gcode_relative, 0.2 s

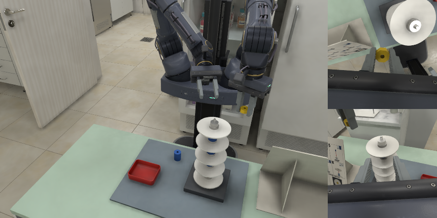R 483 78 333, 87 31 -37, 34 -94 0, 43. L 583 206 359, 0 0 -100, -43 -90 0, 25. Base. Camera 1296 189 824, -78 -27 -56, -32 95 -2

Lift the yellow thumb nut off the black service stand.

T1 G91 G1 X2.0 Y0.5 Z-0.8
T2 G91 G1 X-6.4 Y41.6 Z-0.9 A0.0 B0.0 C0.0 S0.0
